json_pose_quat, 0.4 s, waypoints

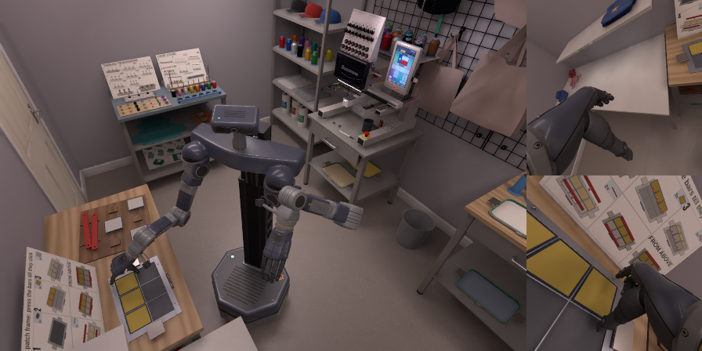R 563 -305 27, 2 -17 -99, 86 -50 10, 66, tips 15 -8 124, 15 102 125, 6 43 73, -10 41 63, -22 40 57. L 409 324 343, 0 0 -100, -100 0 0, 96, tips 15 12 123, 21 -106 124, 4 -106 125, -12 -107 122, -28 -104 102. Base. Camera 922 538 1203, -68 -33 -65, -43 90 0
{"right": {"position": [0.563, -0.305, 0.027], "rotation": [0.077, 0.865, 0.495, -0.035], "gripper": 0.066, "thumb": [0.015, -0.008, 0.124], "index": [0.015, 0.102, 0.125], "middle": [0.006, 0.043, 0.073], "ring": [-0.010, 0.041, 0.063], "little": [-0.022, 0.040, 0.057]}, "left": {"position": [0.409, 0.324, 0.343], "rotation": [0.001, 0.707, -0.707, 0.000], "gripper": 0.096, "thumb": [0.015, 0.012, 0.123], "index": [0.021, -0.106, 0.124], "middle": [0.004, -0.106, 0.125], "ring": [-0.012, -0.107, 0.122], "little": [-0.028, -0.104, 0.102]}, "base": [0.000, 0.000, 0.000]}

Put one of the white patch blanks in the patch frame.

{"right": {"position": [0.538, -0.320, 0.054], "rotation": [0.068, 0.869, 0.489, -0.029], "middle": [0.006, 0.044, 0.074], "ring": [-0.010, 0.041, 0.065], "little": [-0.021, 0.039, 0.059]}}
